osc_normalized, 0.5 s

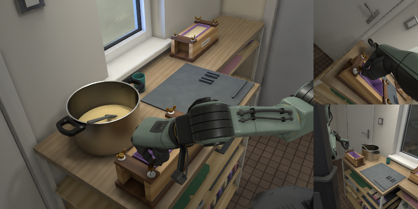R 670 4 155, -7 -26 -96, 71 -69 14, 0, tips 20 47 149, 22 64 151, 8 54 76, -13 51 68. Base. Camera 757 498 703, -17 -78 -60, -97 24 -4

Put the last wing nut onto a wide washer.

[0.004, -0.002, -0.068, 0.005, 0.014, 0.015, 1.00, 0.000, 0.000, 0.000, 0.000, 0.000, 0.000, 0.000, 0.000, 0.000, 0.000, 0.000, 0.000, 0.000, 0.000, 0.000]
